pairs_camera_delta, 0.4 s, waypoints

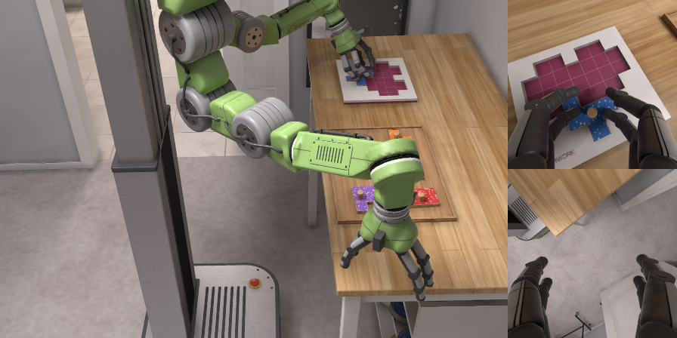R 242 187 1109, 8 77 63, 82 31 -48, 126, tips 18 -74 147, 18 74 147, -18 74 147, -18 -74 147. L 347 -308 1905, 53 77 34, -42 59 -69, 37, tips 18 26 147, 18 -27 147, -18 -27 146, -18 26 146. Base. Camera 1923, -4 -78 -63

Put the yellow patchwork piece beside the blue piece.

R: position x=+0 y=+0 z=+0 | L: position x=-5 y=-19 z=-35 rotation rx=+0.2 ry=+3.6 rz=+2.7 grip=-1 thumb thumb_x=+0 thumb_y=+0 thumb_z=+0 index index_x=+0 index_y=+0 index_z=+0 middle middle_x=+0 middle_y=+0 middle_z=+0 ring ring_x=+0 ring_y=+0 ring_z=+0 | base forward=+0 left=+0 turn_left=+0.0
